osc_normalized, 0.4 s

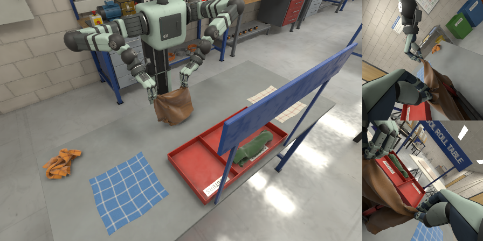R 458 -312 235, 16 5 -99, 98 12 16, 0, tips 12 33 104, 18 43 106, 4 43 106, -11 38 102. L 450 -136 227, 5 -21 -98, -24 95 -22, 0, tips 13 -31 105, 18 -42 105, 6 -41 106, -10 -38 102. Base. Camera 1089 -581 770, -58 39 -72, 56 83 -1

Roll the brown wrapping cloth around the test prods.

[-0.009, -0.132, -0.015, 0.000, 0.000, 0.000, 1.00, 0.000, 0.000, 0.000, 0.000, 0.000, 0.000, 0.000, 0.000, 0.000, 0.000, 0.000, 0.000, -0.008, -0.132, -0.014, 0.000, 0.000, 0.000, 1.00, 0.000, 0.000, 0.000, 0.000, 0.000, 0.000, 0.000, 0.000, 0.000, 0.000, 0.000, 0.000, 0.000, 0.000, 0.000]
